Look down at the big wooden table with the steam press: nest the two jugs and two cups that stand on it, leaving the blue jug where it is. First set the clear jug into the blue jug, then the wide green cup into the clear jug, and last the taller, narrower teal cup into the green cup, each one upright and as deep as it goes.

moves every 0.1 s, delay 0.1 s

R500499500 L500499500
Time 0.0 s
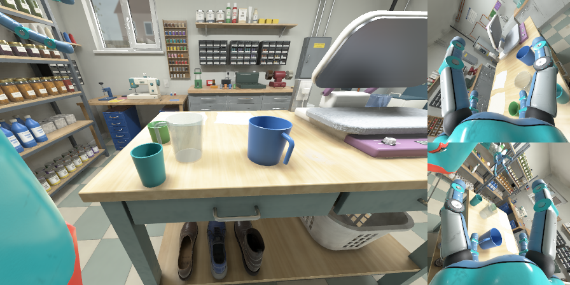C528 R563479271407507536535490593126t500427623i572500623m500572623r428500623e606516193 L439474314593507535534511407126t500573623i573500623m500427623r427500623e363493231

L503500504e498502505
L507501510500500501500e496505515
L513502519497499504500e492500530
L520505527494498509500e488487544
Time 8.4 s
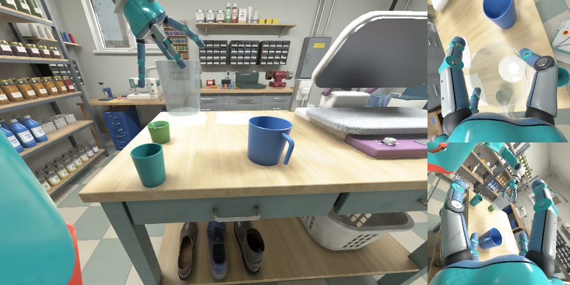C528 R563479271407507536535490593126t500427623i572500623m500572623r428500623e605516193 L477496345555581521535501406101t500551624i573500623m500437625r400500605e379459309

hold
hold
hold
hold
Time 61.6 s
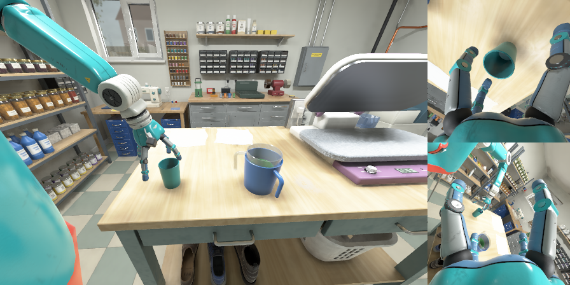C528 R563479271407507536535490593126t500427623i572500623m500572623r428500623e603518195 L458563343525595518478523405111t500593610i555500628m500469626r408500611e393463322

Lt500499500i514500495m500481500
L499498499500499500500t500499501m500481499
L495499497499497502500m500481498
L491500494497495504500i503500499m500484497
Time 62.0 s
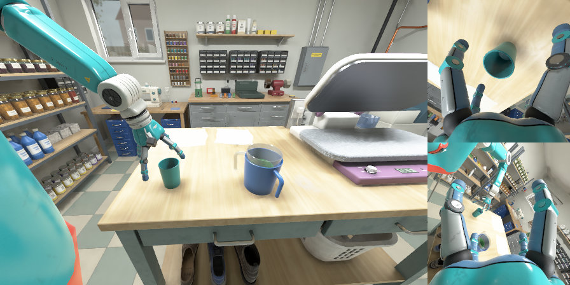C528 R563479271407507536535490593126t500427623i572500623m500572623r428500623e603518195 L457563343524595518479523405126t500593611i569500624m500447627r408500611e393463322

L489500492495494505500m500487497
L488500491495493505500m500490498
L490500493496494504500m500493499
L493500495498496502500
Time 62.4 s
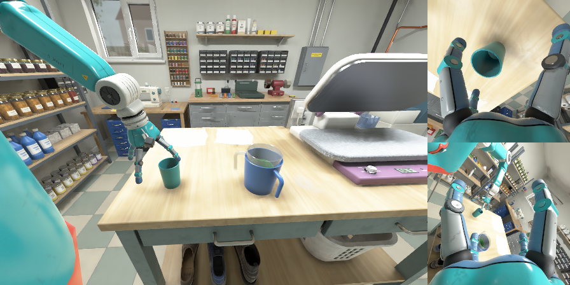C528 R563479271407507536535490593126t500427623i572500623m500572623r428500623e603518195 L453564340516598513487515402126t500593611i571500623m500431624r408500611e392462322

hold
hold
hold
L498506499499500500500
L497513498
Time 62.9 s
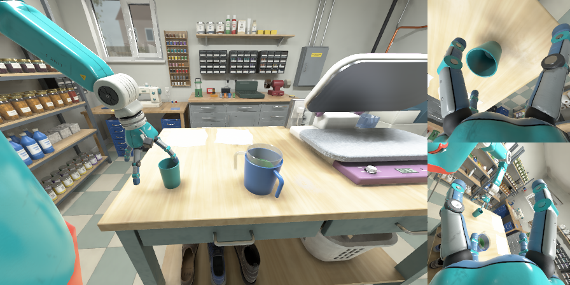C528 R563479271407507536535490593126t500427623i572500623m500572623r428500623e603518195 L452564339515598513489514402126t500593611i571500623m500429623r408500611e392462322

L497516498
L499515498500501500500
L499511499
L499507499
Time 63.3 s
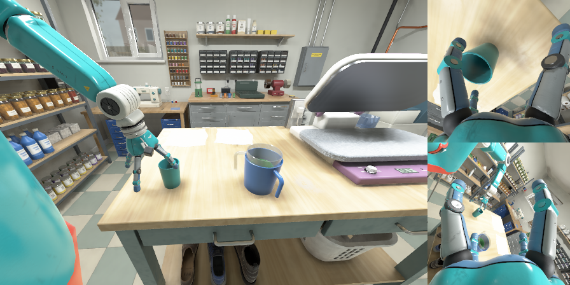C528 R563479271407507536535490593126t500427623i572500623m500572623r428500623e603518195 L451571338515598512489513402126t500593611i571500623m500429623r408500611e393466323

hold
L500500500
hold
hold
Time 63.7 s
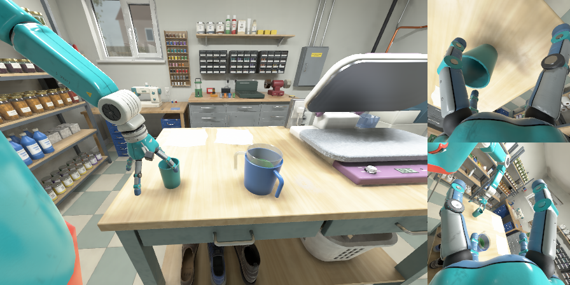C528 R563479271407507536535490593126t500427623i572500623m500572623r428500623e603518195 L451573338515598512488513402126t500593611i571500623m500429623r408500611e394467324

Li496500500m500501499
Li493500501m500505501
Li493500501m500506501
Li492500501m500507501
Li492500500m500506500
Li493500500m500506500
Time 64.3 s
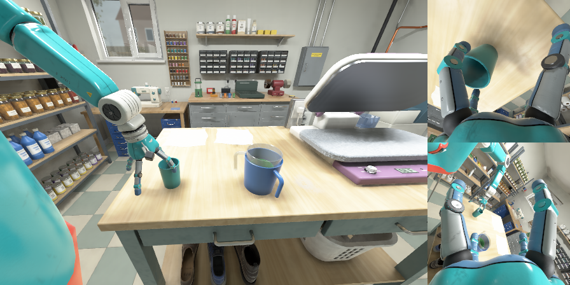C528 R563479271407507536535490593126t500427623i572500623m500572623r428500623e603518195 L451573338515598512488513402126t500593611i563500624m500435624r408500611e394468324

Li493500500m500506500
Li494500499m500506500
Li494500499m500506499
Lm500506499
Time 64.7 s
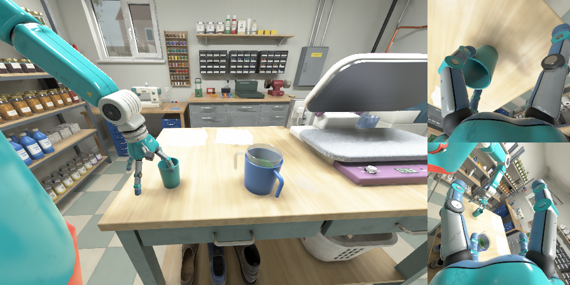C528 R563479271407507536535490593126t500427623i572500623m500572623r428500623e603518195 L451573338515598512488513402126t500593611i555500624m500442624r408500611e394468324

Li494500499m500506499
Li492500499m500509499
Li506500501m500496501
Li507500501m500495501
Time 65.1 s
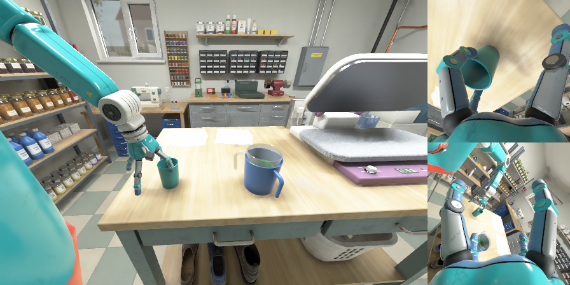C528 R563479271407507536535490593126t500427623i572500623m500572623r428500623e603518195 L451573338515598512488513402126t500592611i553500622m500444623r408500611e394468324

Li508500500m500495501
Li508500499m500493500
Li506500500
Li503500500m500497499
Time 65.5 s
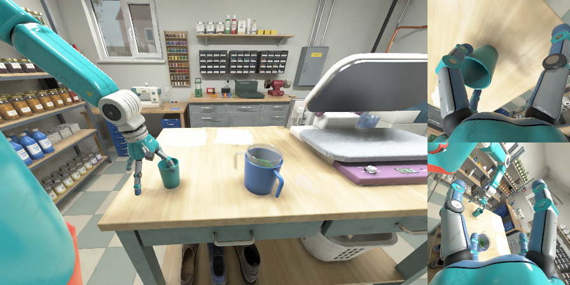C528 R563479271407507536535490593126t500427623i572500623m500572623r428500623e603518195 L451573338515598512488513402126t500593611i562500623m500438624r408500611e394468324

hold
Lm500501500
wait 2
L501500500
L503501501
hold
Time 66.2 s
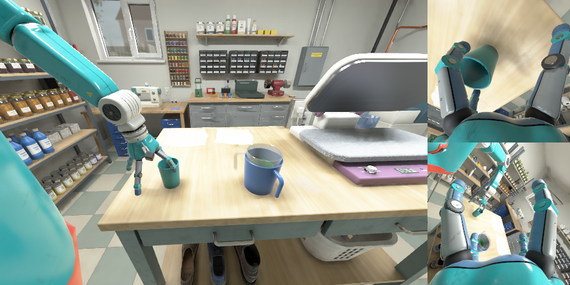C528 R563479271407507536535490593126t500427623i572500623m500572623r428500623e603518195 L451573338515598512488513402126t500593611i565500623m500436623r408500611e394468324

hold
hold
Li493500500m500507500
Li486500502m500513502
Li486500501m500513501
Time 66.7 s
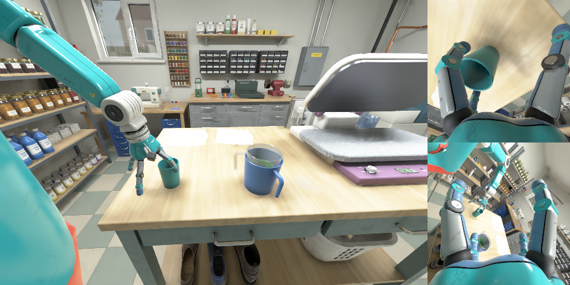C528 R563479271407507536535490593126t500427623i572500623m500572623r428500623e603518195 L452574339515598512488513402126t500593611i563500623m500437624r408500611e395468325

Li488500500m500511500
Li488500500m500510500
Li484500500m500513500
Li482500500m500517500
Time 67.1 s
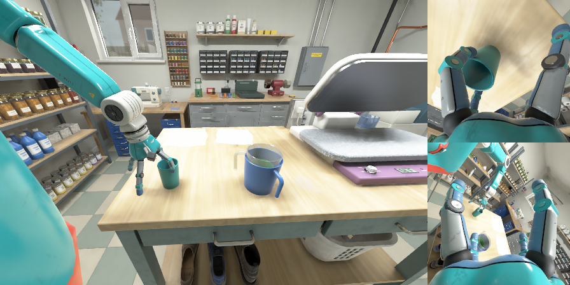C528 R563479271407507536535490593126t500427623i572500623m500572623r428500623e603518195 L452574339515598512488513402126t500592611i554500624m500446624r408500611e395468325

Lm500518500
hold
Li484500500
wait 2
L500491500
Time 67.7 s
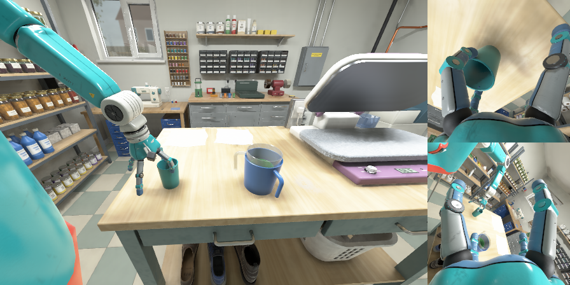C528 R563479271407507536535490593126t500427623i572500623m500572623r428500623e603518195 L452574339515598512488513402126t500592611i553500624m500446624r408500611e395468325

L501481500
L505467499
L511456499
L521454499500499501500
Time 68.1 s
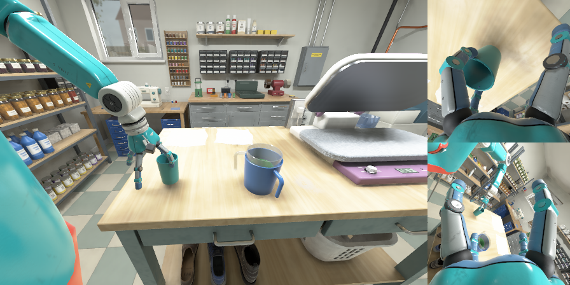C528 R563479271407507536535490593126t500427623i572500623m500572623r428500623e603518195 L453566339515598512489513402126t500593611i553500624m500446624r408500611e393464323

L530457498
L537462498500499500500
L542468499500498500500
L545474498500498500500
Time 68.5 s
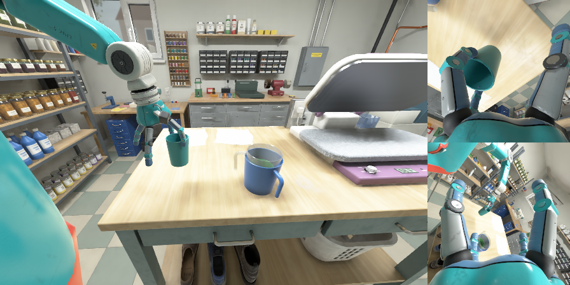C528 R563479271407507536535490593126t500427623i572500623m500572623r428500623e603518195 L465547338514598512490513401126t500593611i553500624m500446624r408500611e395459323

L548478498500498500500e537507523
L550482498
L551486498501498500500
L551489497
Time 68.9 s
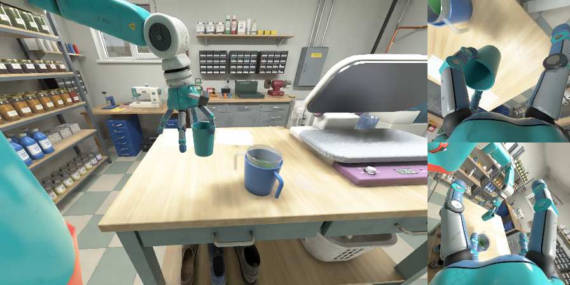C528 R563479271407507536535490593126t500427623i572500623m500572623r428500623e602519195 L487538338514598512493513401126t500593611i553500624m500446624r408500611e411463333

L552491497500498499500
L551493498500498499500
L549495498e550504505
L544497497501499499500e544503502
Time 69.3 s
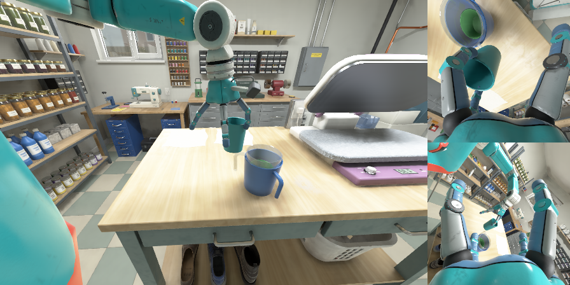C528 R563479271407507536535490593126t500427623i572500623m500572623r428500623e602519195 L510535337513598512496513401126t500593611i553500624m500446624r408500611e432468339

L537498497
L529498498
L522499498
L515499499
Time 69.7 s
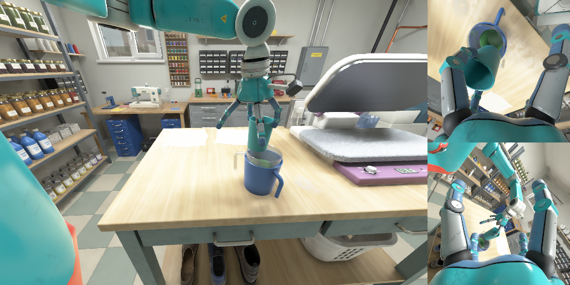C528 R563479271407507536535490593126t500427623i572500623m500572623r428500623e602519195 L527534336514598513497513401126t500593611i553500624m500446624r408500611e449470339

L509499499
hold
L500498499
hold
